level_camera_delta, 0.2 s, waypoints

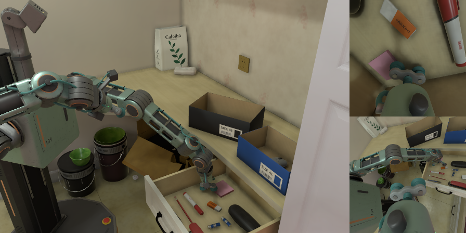R -195 429 833, 28 64 71, 86 17 -48, 40. L 134 911 1006, 18 97 15, -95 13 28, 0. Camera 933, -1 48 88, 100 2 0

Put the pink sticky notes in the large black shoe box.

R500500500 L528498502503520496500
